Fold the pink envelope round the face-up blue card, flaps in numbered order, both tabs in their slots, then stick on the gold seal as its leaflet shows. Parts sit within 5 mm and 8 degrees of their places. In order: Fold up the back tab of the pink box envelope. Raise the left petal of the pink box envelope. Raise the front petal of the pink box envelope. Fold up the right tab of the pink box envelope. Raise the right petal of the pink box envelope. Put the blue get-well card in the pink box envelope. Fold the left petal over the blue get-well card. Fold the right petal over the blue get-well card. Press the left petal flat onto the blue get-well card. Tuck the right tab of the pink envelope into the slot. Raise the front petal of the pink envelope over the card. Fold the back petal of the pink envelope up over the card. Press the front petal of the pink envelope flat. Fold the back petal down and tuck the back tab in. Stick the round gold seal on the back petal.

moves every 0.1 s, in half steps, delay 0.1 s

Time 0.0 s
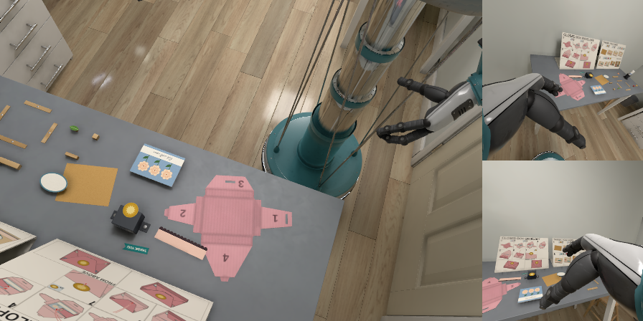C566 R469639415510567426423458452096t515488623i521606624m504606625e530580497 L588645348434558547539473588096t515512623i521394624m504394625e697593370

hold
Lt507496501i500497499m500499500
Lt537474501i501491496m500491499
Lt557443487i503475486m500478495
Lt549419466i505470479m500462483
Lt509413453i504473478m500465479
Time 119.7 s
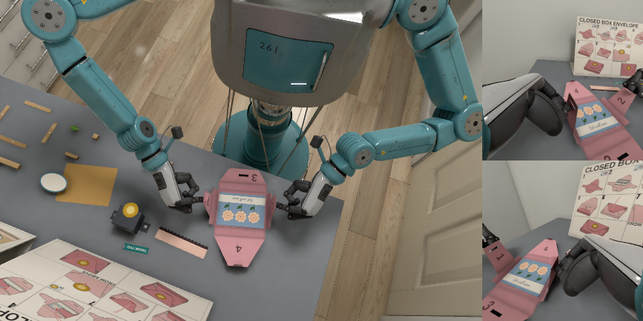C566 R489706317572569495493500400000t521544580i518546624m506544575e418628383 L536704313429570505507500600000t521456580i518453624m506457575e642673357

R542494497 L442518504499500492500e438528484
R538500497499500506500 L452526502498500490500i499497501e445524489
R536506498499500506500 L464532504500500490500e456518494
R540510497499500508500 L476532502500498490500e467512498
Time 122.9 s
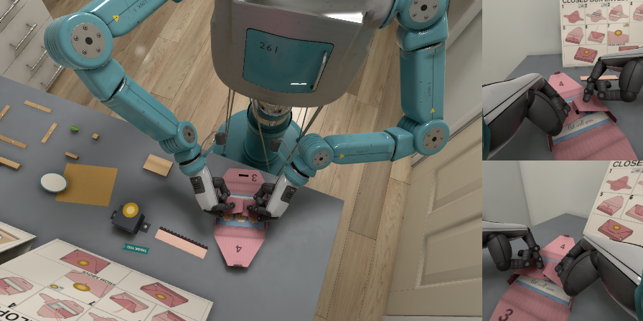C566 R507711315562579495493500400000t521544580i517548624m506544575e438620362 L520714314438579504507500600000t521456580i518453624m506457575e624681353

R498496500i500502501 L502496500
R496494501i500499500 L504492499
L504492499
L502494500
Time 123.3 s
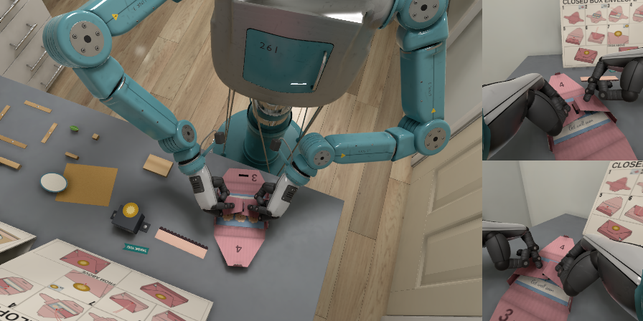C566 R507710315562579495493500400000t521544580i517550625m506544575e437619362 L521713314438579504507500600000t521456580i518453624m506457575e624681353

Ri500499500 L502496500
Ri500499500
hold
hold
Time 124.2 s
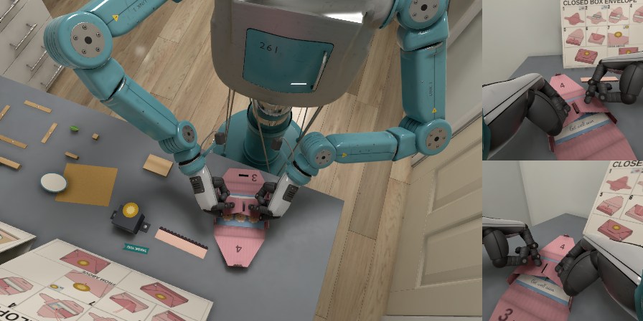C566 R507711315562579495493500400000t521544580i517548625m506544575e438619362 L521712314438579504507500600000t521456580i518453624m506457575e624680353

R500508500 L498504500
R498508500 L498506500
R498508500 L496506501
R498508500i500501500 L496504501
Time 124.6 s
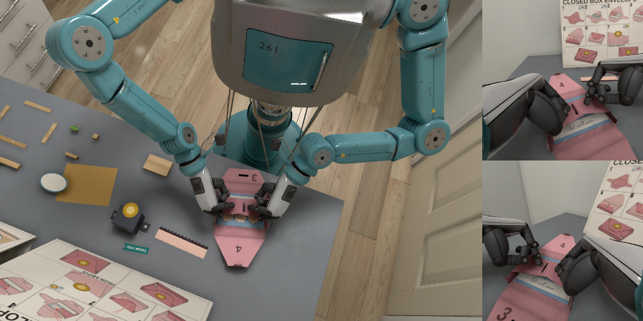C566 R507713315562579495493500400000t521544580i517546624m506544575e438621362 L521713314438579504507500600000t521456580i518453624m506457575e624681353

R498510500i500502501 L498504500
R498508500 L498504500
R498506500 L498504500
Ri499503501
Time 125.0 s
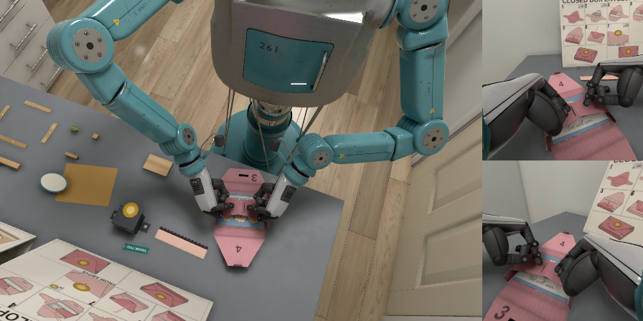C566 R506714315562579495493500400000t521544580i518546624m506544575e437622362 L520714314438579504507500600000t521456580i518453624m506457575e623681353

hold
Ri499503501
Ri499503501
hold
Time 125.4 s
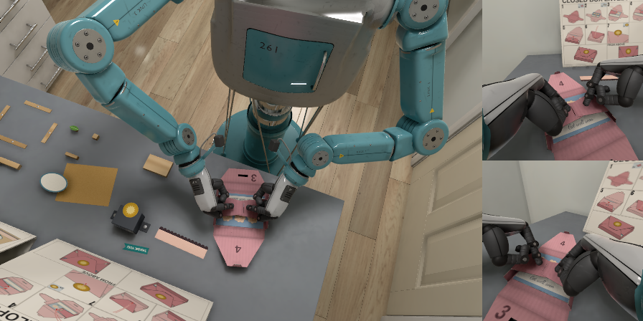C566 R506714315562579495493500400000t521544580i517547624m506544575e437623362 L520714314438579504507500600000t521456580i518453624m506457575e623681353

Ri499503501
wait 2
R500498498 L502492500
R500494498 L506486499
R500488500 L514484502498500502500
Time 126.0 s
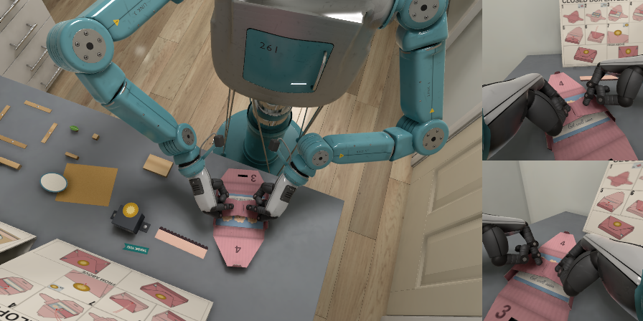C566 R506714315562579495493500400000t521544580i517549625m506544575e437623362 L520714314438579504507500600000t521456580i518453624m506457575e623681353

R498484502500498502500i500499500 L525486506497500505500
R497482509491490506500i500498499e484492513 L539486513495500509500
R497482515479480510500e479504518 L550488518496500511500
R495486527468468514500e463516531 L554496521494500513500
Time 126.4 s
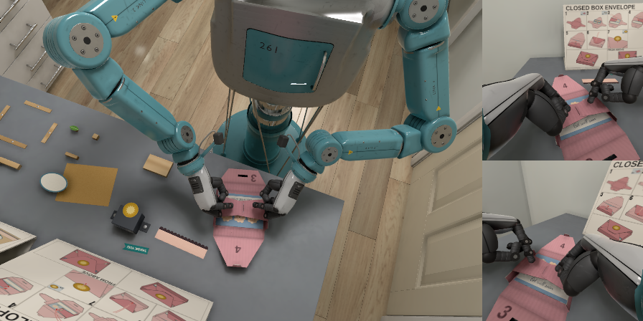C566 R506711316560580495496497400000t521544580i517549625m506544575e436620363 L525710316435576503507503600000t521456580i518453624m506457575e630680355

R494488536460460517500e448532548 L554506521494502513500
R493494542456458518500e440552561 L551516522494502511500
R493502542454458518500e443562569 L542522521494500511500
R495512540457458520500e452570571 L527528517495500509500
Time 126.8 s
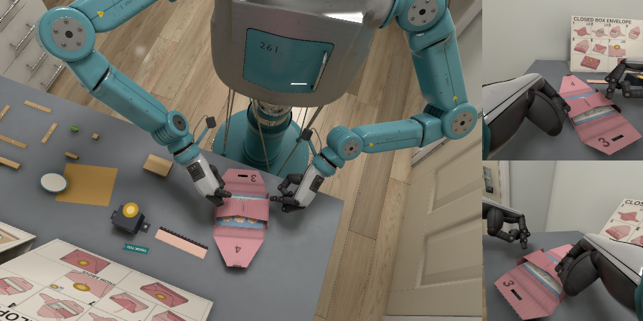C566 R504709322553584488523472407000t521544580i517548624m506544575e427626372 L536711320429571500507508599000t521456580i518453624m506457575e643678364

R496516533460460517500e462572572 L514528512497500507500
R496520521468468514500e476566559 L507518505499500504500
R496520511475476510500e489548539 L502506502
R501512506485486507500e497524517
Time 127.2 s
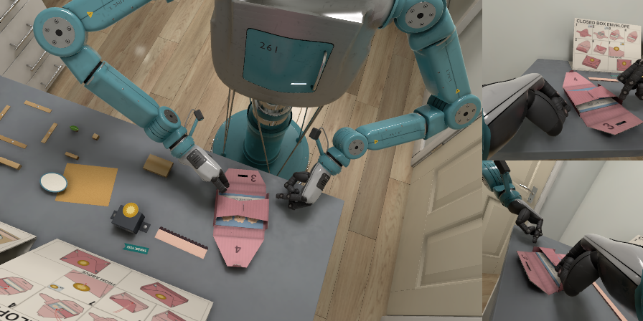C566 R503712329546586477551453428000t521544580i517548624m506544575e418640386 L540716323425567498507510599000t521456580i518453624m506457575e646679371

hold
R502500500
hold
hold
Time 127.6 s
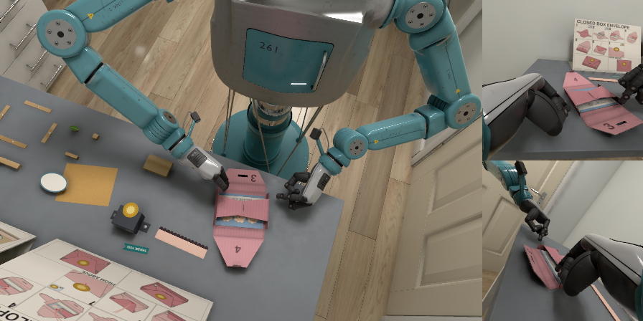C566 R503714329545585474557450435000t521544580i517548624m506544575e418643388 L540716322425567498507510599000t521456580i518453624m506457575e646679371

hold
hold
R502514502 L494506501492500501500
R504526501 L488512502484500501500
R504532501 L484514503480500502500
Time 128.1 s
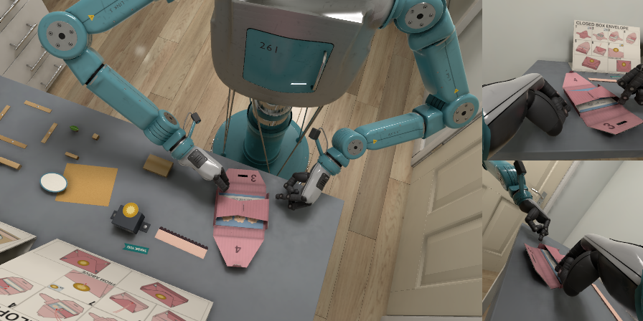C566 R503716329545585474557450435000t521544580i517548624m506544575e418644387 L540716322425566496507514599000t521456580i518453624m506457575e646680372

R502528500 L486514502482500501500
R500518500 L487508504488500502500e486516515
Ri499503501 L486500502e490508500
L488496500e493504495
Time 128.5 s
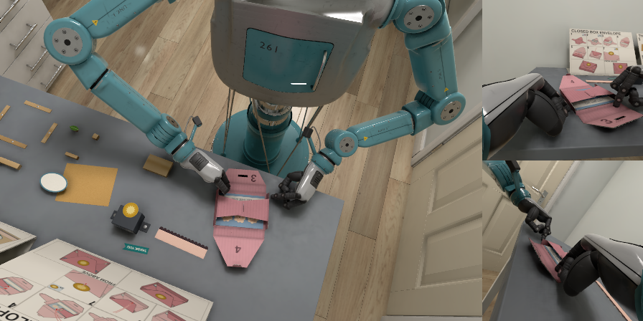C566 R504719329546585474557449435000t521544580i517548624m506544575e420647386 L537718323424565489507525597000t521456580i518453624m506457575e642685377

L492496499e495502497
L492496501i499499500e495502497
L490496502e493504497
Ri500502501 L490496502e493504497
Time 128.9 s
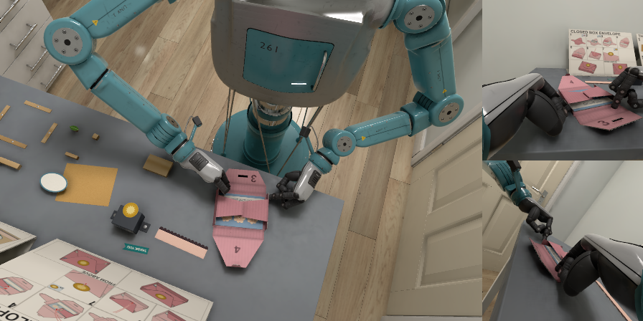C566 R504719329546585474557449435000t521544580i517549625m506544575e420647387 L535718323425565489506525597000t521456580i517453624m506457575e641685376

L492498499e493502497
Ri500499500 L494500499e496502499
Ri500497499 Le498500500
R500508500 Li499497501
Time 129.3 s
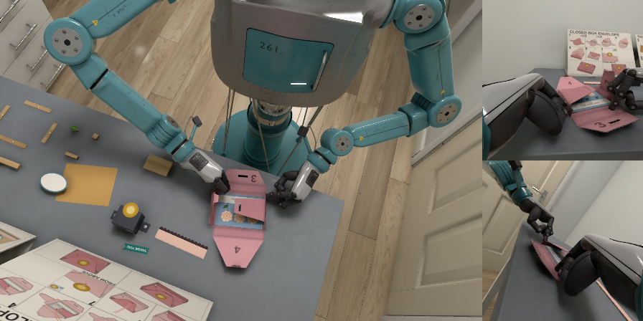C566 R504719329546585474557449435000t521544580i517549625m506544575e420647387 L534717323424565489507525597000t521456580i518454624m506457575e640686376

hold
Li499496501
Li499496501
hold
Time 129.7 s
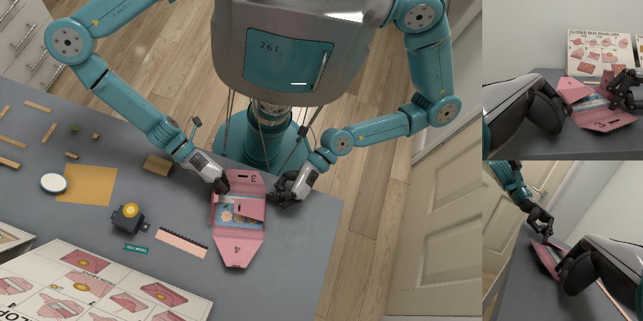C566 R504719329546585474557449435000t521544580i517548625m506544575e420647386 L534717323424564489507524597000t521456580i517454624m506457575e640686376

hold
L508502499i499495502
L514506498
L515508505
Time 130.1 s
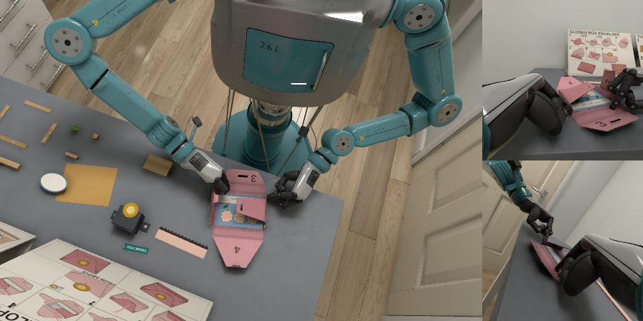C566 R504719329546585474557449435000t521544580i517548625m506544575e420647386 L535718323424565489507524597000t521456580i517451625m506457575e640685376

R498506502 L513508516500500498500
R498488502 L508494523497498494500
R497472505504502499500 L497480529494494489500i500503499
R489466504509508494500 L473470533489490484500
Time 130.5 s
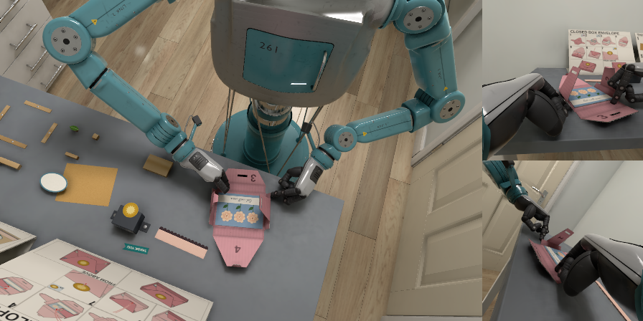C566 R504718330545585474557450435000t521544580i517547624m506544575e420646387 L537718326426566487506526596000t521456580i517449625m506457575e643685379

R475474506516514489500i500501500 L451466533486490480500
R456476504527522483500 L433470524484488478500i500501500
R445474500535530478500 L427478513484488478500e400544499
R438476493537532477500 L424486505486488478500e394538496
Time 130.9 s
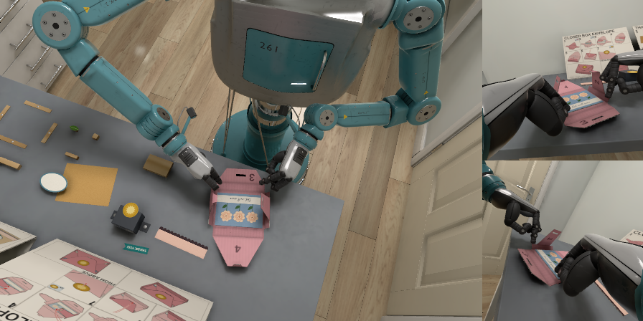C566 R497712331550584481543456421000t521544580i518546624m506544575e416642392 L527712332438574474503535594000t521456580i517451625m506457575e632692381

R438480484536532475500i500502501 L423492499486488478500e390528497
R444486469538532475500 L422498495484488478500e388520499
R452492460539532477500 L423502491484488478500e392510499
R467494449537532477500 L429506486486488480500e400502497
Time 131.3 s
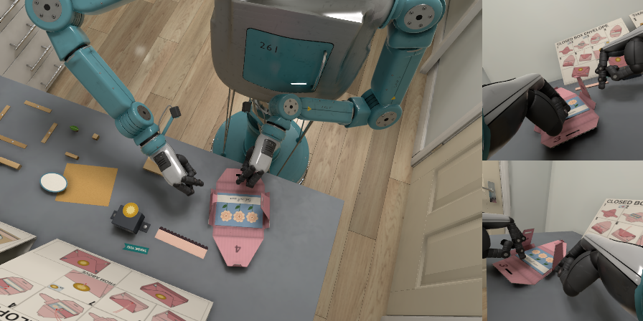C566 R485708327562578490516475404000t521544580i518547624m506544575e412640401 L511711331453579461501545590000t521456580i517452624m506457575e609698381

R480498447533530480500 L436512483487490482500e412494495
R498502456527524483500 L453518486489492484500e434492493
R509504468520518488500 L469522487492494487500e457490485
R507504484511510494500 L482520491e476490480
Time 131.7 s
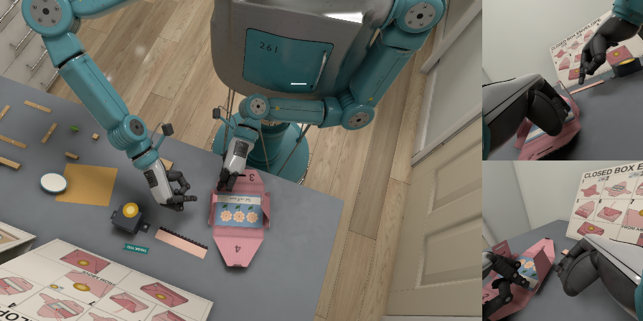C566 R483707317571570494495497400000t521544580i518548624m506544575e414635393 L500714327467581451501552585000t521456580i517452624m506457575e590697380

L487518496e489492482
L490514502e493494485
R504498499 L492510501e494496487
R520496498 L496504499e496496491
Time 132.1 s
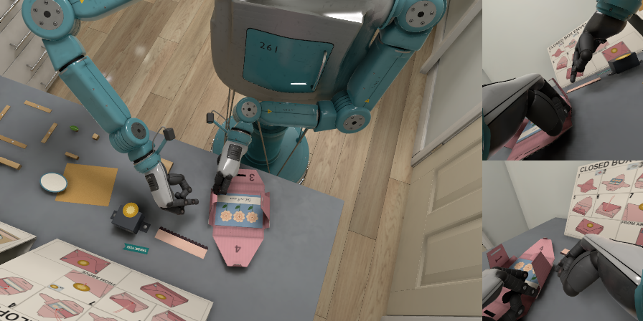C566 R484707316572569495492500400000t521544580i518548624m506544575e415633389 L497717327468581450501553585000t521456580i517452624m506457575e586696376

R536494496
R542496497
R540502497
R538510497
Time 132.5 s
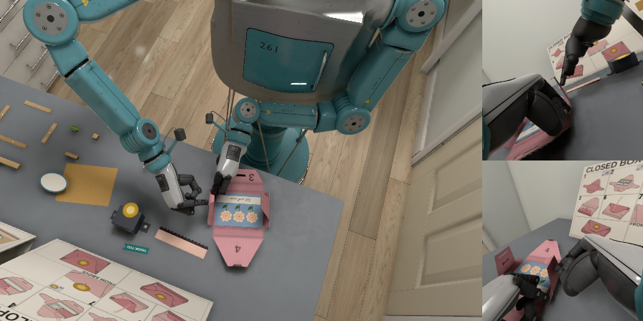C566 R491706315572569494492500400000t521544580i518548624m506544575e418629383 L497717326468581450501553585000t521456580i517452624m506457575e586695375

R534514498
R520510498
Ri499500500
hold
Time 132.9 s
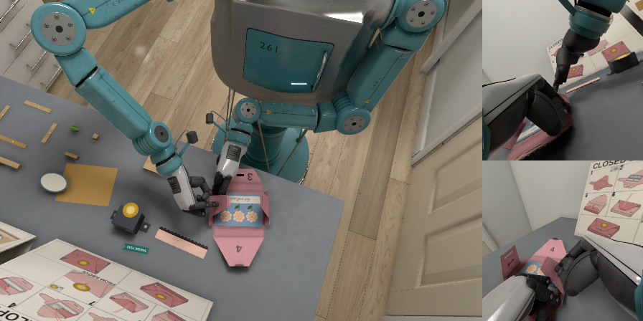C566 R496708315572569494492500400000t521544580i518548625m506544575e423629377 L497717326468581450501553585000t521456580i517452624m506457574e586695375

hold
hold
R509504494501492504500 L502502500502488500500e485496497
R519508491499486508500 L506504497504480499500e476492490
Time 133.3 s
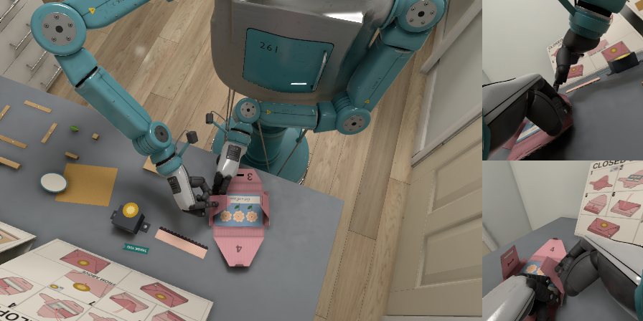C566 R496709315572570495493500400000t521544580i517548624m506544575e423629377 L497717326469581450500553585000t521456580i517452624m506457575e586695375

R521512492499488506500 L505506495502486500500
R516514497 L504510497e496494489
R510516500 L502508500500498500500e500496490
R508514501
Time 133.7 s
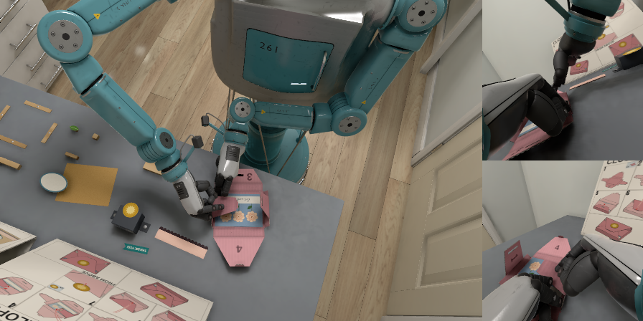C566 R500711314569572500500500400000t521544580i517548624m506544575e426630373 L498719326473581448493552585000t521456580i517452625m506457575e583694373

hold
R502502500
R500502500i500501500
hold
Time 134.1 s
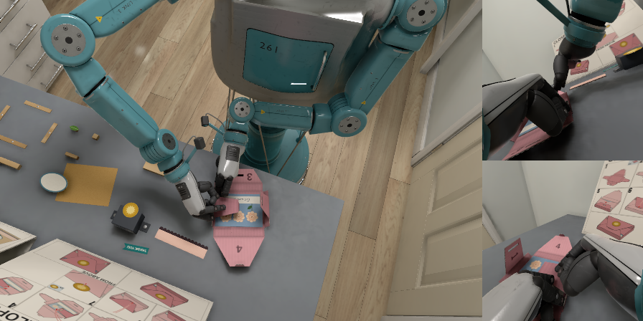C566 R501713314569572499499500400000t521544580i517548624m506544575e426631372 L498719326473581448493552585000t521456580i517452625m506457575e583694372

hold
hold
R498500500
R492502499
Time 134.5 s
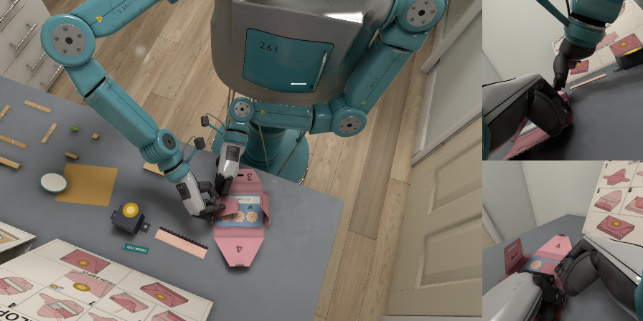C566 R501713314569572499499500400000t521544580i518546624m506544575e426631372 L498719326473581448493552585000t521456580i517452625m506457575e583694372

R486502498i499503501
R488504500
R494506499i499504501
R498508498
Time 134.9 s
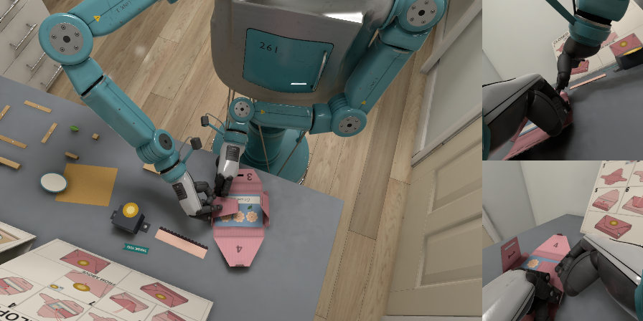C566 R499713314569572500499500400000t521544580i517547624m506544575e425632374 L498719326473581448493552585000t521456580i517452625m506457575e583694372

R498506498
R498504500i499505501
R498500500 L502502500502502500500
R496492501501498496500 L504492501507506503500e514498485
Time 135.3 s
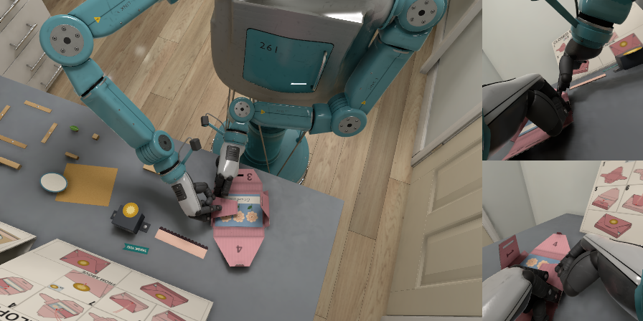C566 R498714314569572500499500400000t521544580i517547624m506544575e425634374 L498719326473581448493552585000t521456580i517452625m506457575e583694372

R488484502501498492500i499505502 L511480502514512508500e532498476
R476480502i499506502 L528466507523524516500e574500469
R468476502i499504501 L551458511530534521500
R471474499i500498499 L566466517526526522500
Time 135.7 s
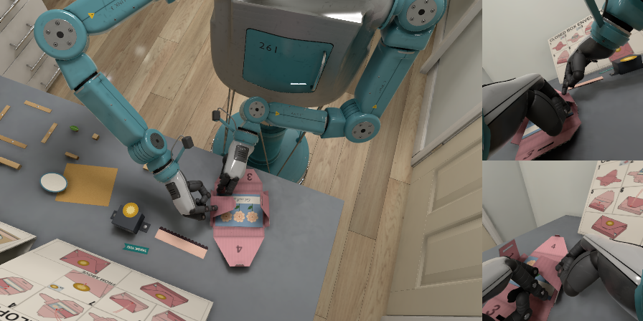C566 R495711314572569500500500400000t521544580i516552626m506544575e421636380 L502714328461584463500540591000t521456580i517452624m506457575e591694368

R478474500i501496499 L574480519519510517500
R490476500 L593488518519502517500e612490511
R502482500 L616488510524500520500e638474512
R508490499 L628484490525500524500e652450508
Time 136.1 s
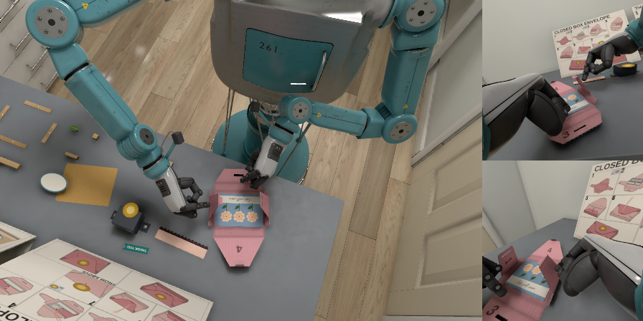C566 R491706314572569500500500400000t521544580i517549625m506544575e418634384 L519709332447582480504526597000t521456580i517452624m506457575e614693367

Ri500499500 L618482465524498522500e642432497
L570480435524498520500e589434474
L519482413522500521500
L478488423517500517500
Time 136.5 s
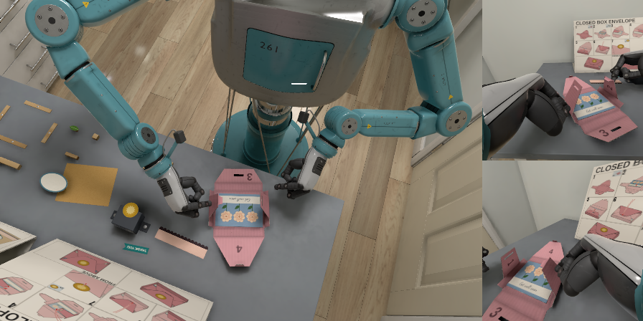C566 R492705314572569500500500400000t521544580i517548625m506544575e419632383 L538705323434575494500509600000t521456580i517452624m506457575e641681366

L459496452515500514500
L466500482
L487500494
L500500500500498500500
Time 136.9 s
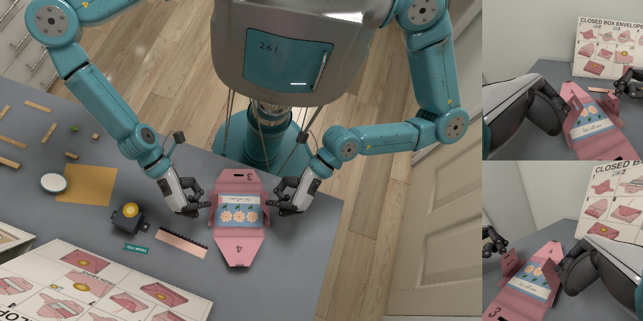C566 R492705314572569500500500400000t521544580i517548625m506544575e419632383 L531704315428569500500500600000t521456580i517452624m506457575e636679360

hold
hold
hold
hold
R511498502 L480508500
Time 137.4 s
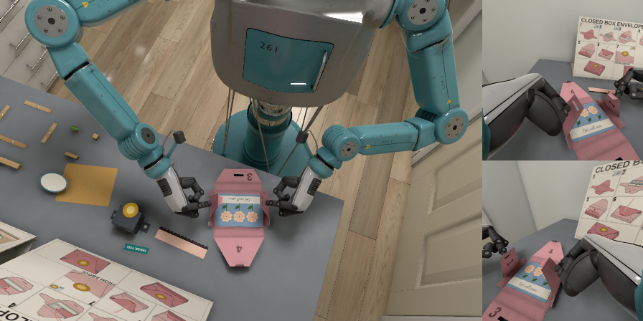C566 R492705314572569500500500400000t521544580i517548625m506544575e419632383 L532704315428569499499500600000t521456580i517452624m506457575e636680360

R521496502 L459514499500500498500
R526502499 L453518500499500494500
R526508499500500502500 L457522499501500492500e454514484
R529512501501500504500 L465526500500500490500
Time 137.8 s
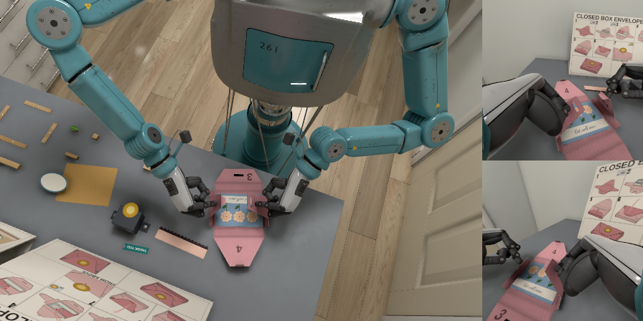C566 R496705314572569500500500400000t521544580i517548625m506544575e421630380 L524707315430571499499500600000t521456580i517452624m506457575e629683359

R527514501499500506500 L474526501500500488500
R524514500499500506500 L482522501500500488500
R522516500499500508500 L488518500500500490500
R518518499500500510500 L494514499501500492500
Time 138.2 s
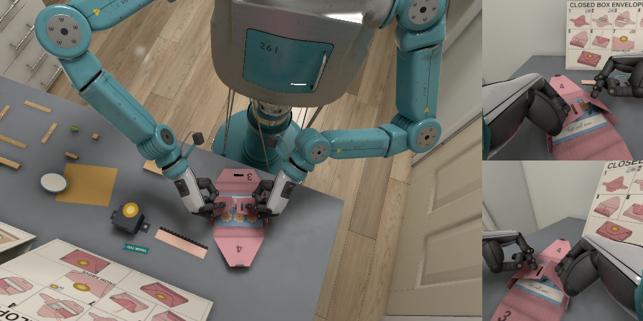C566 R501708314569572500500500400000t521544580i517548625m506544575e426626372 L519712315436577500499500600000t521456580i517452624m506457575e622685356

R514514500500500510500 L498508498
R508510501 L498504500500500498500
R504508501501500504500
hold
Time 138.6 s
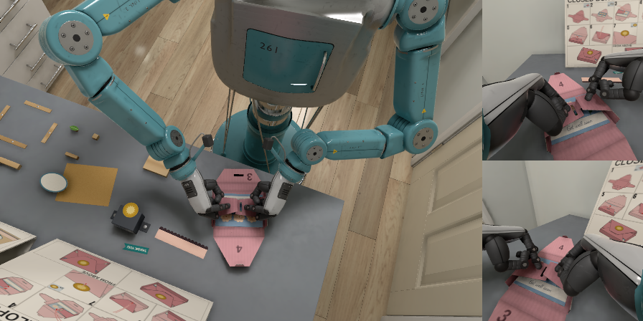C566 R504711314565576500500500400000t521544580i517548625m506544575e432623366 L519714315438579500500500600000t521456580i517452624m506457575e619685356

hold
hold
L500500500
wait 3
R492490499
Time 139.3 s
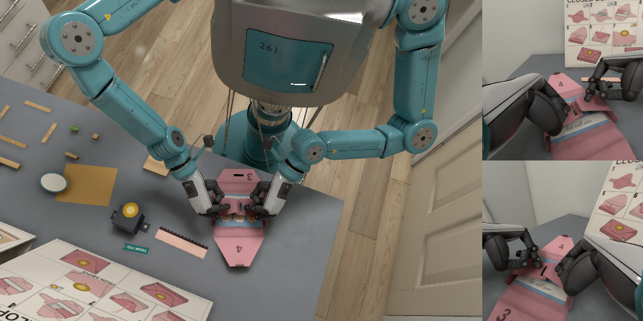C566 R504711315565576500500500400000t521544580i517548624m506544575e433623366 L518714315438579500500500600000t521456580i517453624m506457575e619685356

R480480500 L502496500
R458470501 L512480500
R442468504498498500500 L526462499
R450478517490494502500 L553454499
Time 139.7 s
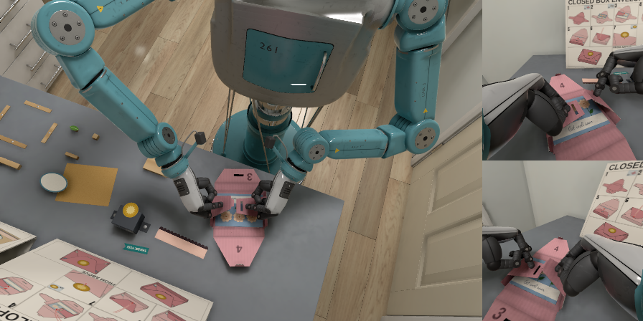C566 R498707315565576500500500400000t521544580i517548624m506544575e429620369 L520711315438578500500500600000t521456580i517453624m506457575e620685356

R471496533482488503500 L573460501e573466499
R495514554472480505500e456556563 L567482509494500503500
R510526565465476506500e458580572 L545504514489500508500
R521538559462476505500e471592566 L531526527484502511500
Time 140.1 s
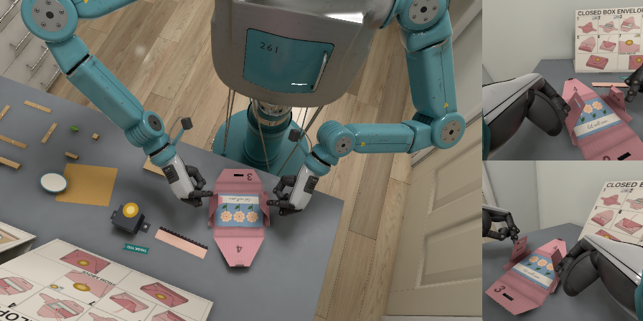C566 R493707323562578495511485402000t521544580i517548624m506544575e419625381 L533705315437578497499503600000t521456580i517452624m506457575e633679357

R528544544462478505500e490592546 L531540535480502514500
R529544523470482503500e504574524 L525548536478502516500
R524538508478486502500 L514550532480502516500
R514532500488492500500 L500544524484502511500
